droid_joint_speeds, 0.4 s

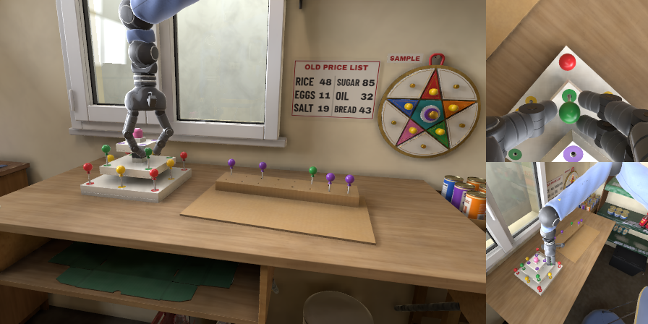R joints 109 26 -116 110 -68 11 46, 705 -70 991, -1 0 -100, -59 81 1, 22, tips 0 -23 177, 15 22 178, -15 22 178. Torso joints 740. Base. Camera -104 -498 1196, 95 17 -26, 19 -98 2

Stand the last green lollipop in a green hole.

[0.14, 0.12, -0.01, 0.01, -0.05, 0.15, -0.08, 0.83, 0.000, -0.008, 0.000, 0.000, 0.009, 0.000, 0.000, 0.004, 0.000, -0.002, 0.000, 0.000, 0.000]
